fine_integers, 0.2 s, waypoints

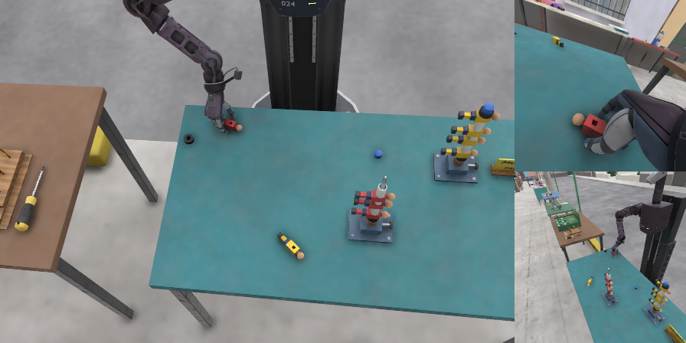R 276 -222 20, 13 36 -92, 94 -34 0, 26, tips 13 13 105, 12 66 106, 6 36 62, -8 34 56, -18 33 50. Base. Camera 1131 43 1394, -45 -11 -89, -7 99 -8
27577,-22153,1964,-23528,-16548,-4632,2573,1251,1284,10463,1223,6585,10563,556,3648,6211,-823,3350,5562,-1778,3285,4992,0,0,0

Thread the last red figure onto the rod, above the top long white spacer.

27531,-22066,1807,-23479,-16616,-4610,860,1251,2484,10463,1223,5285,10563,557,3649,6187,-829,3350,5533,-1760,3286,5004,5,21,1
